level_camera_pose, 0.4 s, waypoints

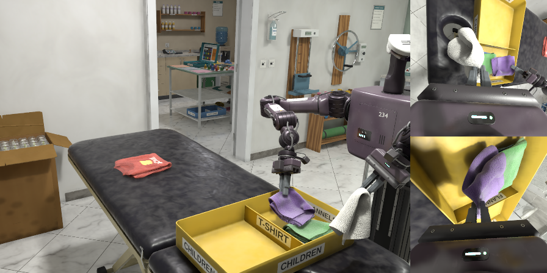R 300 615 1239, -14 82 -55, 48 -43 -76, 8. L 463 472 960, -50 85 17, -48 -44 76, 7. Base. Camera 1576, 0 31 95, 100 -2 0
R575654560486582445548457424008 L616618490450585517452456576007 B500500500

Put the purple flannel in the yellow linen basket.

R571664566475590463552481417005 L616618490450585517452456576005
